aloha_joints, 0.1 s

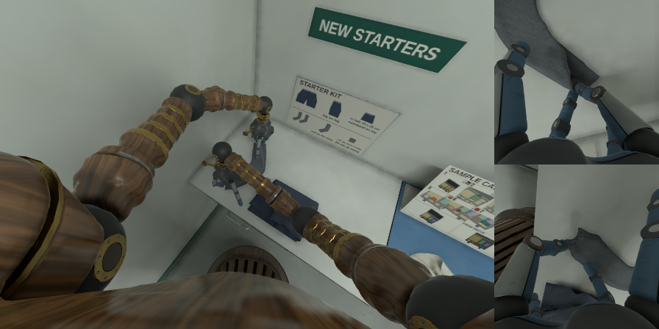R joints -12 27 -48 84 20 -101 112, 512 189 856, 0 0 -100, 63 -78 0, 50, tips 0 -35 179, 146 0 158, 0 35 178, -146 0 158. L joints 9 77 -120 52 99 -58 -49, 804 54 870, 0 -1 -100, 4 100 0, 0, tips 0 9 182, 116 0 177, 0 -8 183, -116 0 177. Torso joints 506. Base. Head 10 58. Camera 106 13 1735, 52 9 -85, 18 -98 0
[0.153, 1.348, -2.092, 0.899, 1.721, -1.019, -0.849, 0.00, 0.000, 0.009, 0.182, 0.116, 0.000, 0.177, 0.000, -0.008, 0.183, -0.116, 0.000, 0.177, -0.202, 0.465, -0.845, 1.465, 0.345, -1.771, 1.959, 0.26, 0.000, -0.035, 0.179, 0.146, 0.000, 0.158, 0.000, 0.035, 0.178, -0.146, 0.000, 0.158, 0.506, 0.000, 0.000, 0.000, 0.176, 1.014]

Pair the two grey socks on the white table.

[0.183, 1.354, -2.092, 0.921, 1.715, -1.021, -0.805, 0.00, 0.000, -0.027, 0.155, 0.116, 0.000, 0.177, 0.000, 0.044, 0.142, -0.115, 0.000, 0.177, -0.202, 0.465, -0.845, 1.465, 0.345, -1.771, 1.959, 0.26, 0.000, -0.035, 0.179, 0.146, 0.000, 0.158, 0.000, 0.035, 0.178, -0.145, 0.000, 0.158, 0.506, 0.000, 0.000, 0.000, 0.173, 1.014]
